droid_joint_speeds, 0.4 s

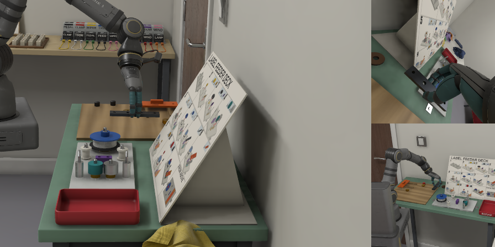R joints 27 17 2 106 -45 58 104, 397 -270 92, 0 0 -100, -25 -97 0, 22, tips 13 21 104, 20 56 105, 5 56 105. Torso joints 512. Base. Camera -42 -1750 541, 35 89 -29, 93 -35 5

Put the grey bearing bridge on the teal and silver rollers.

[0.44, 0.03, -0.18, -0.09, 0.05, -0.34, -0.55, 0.91, 0.000, 0.000, 0.000, 0.000, 0.000, 0.000, 0.000, 0.000, 0.000, 0.000, 0.000, 0.000, 0.000]
